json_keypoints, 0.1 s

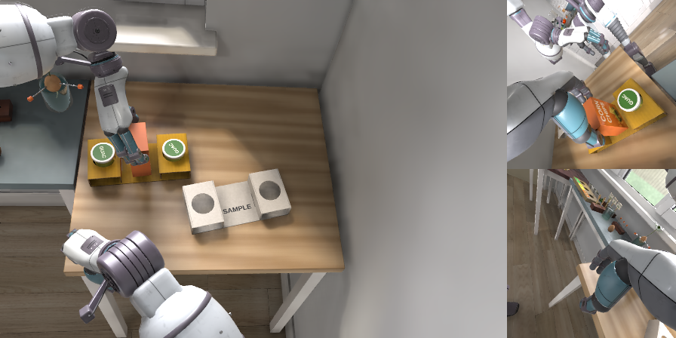R 325 64 56, 1 -1 -100, 39 92 0, 74, tips 22 11 153, 30 105 154, 6 106 154. L 620 103 115, 16 -30 -94, 88 47 0, 92, tips 21 -2 153, 30 -114 155, 6 -114 155. Base. Camera 74 -228 1051, 52 5 -86, 29 -95 12
{"right": {"points": [323.9, 64.2, 176.1, 306.0, 20.1, 56.2, 343.3, 106.9, 56.0], "thumb": [21.7, 10.8, 153.2], "index": [30.1, 105.5, 154.4], "middle": [6.3, 106.0, 154.5]}, "left": {"points": [600.8, 139.0, 227.4, 669.8, 128.8, 114.8, 570.8, 76.5, 114.5], "thumb": [21.1, -1.9, 153.5], "index": [30.1, -114.3, 154.8], "middle": [5.6, -114.1, 154.8]}, "base": [0.0, 0.0, 0.000]}

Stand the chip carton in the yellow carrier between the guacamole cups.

{"right": {"points": [323.7, 64.1, 175.9, 305.7, 20.1, 56.0, 343.0, 106.7, 55.7], "thumb": [21.8, 10.8, 153.2], "index": [30.2, 104.8, 154.4], "middle": [6.3, 105.7, 154.4]}, "left": {"points": [598.3, 138.9, 250.4, 670.0, 130.4, 137.7, 564.7, 75.0, 137.7], "thumb": [21.7, 2.1, 153.5], "index": [30.1, -116.9, 154.7], "middle": [5.7, -116.9, 154.7]}}
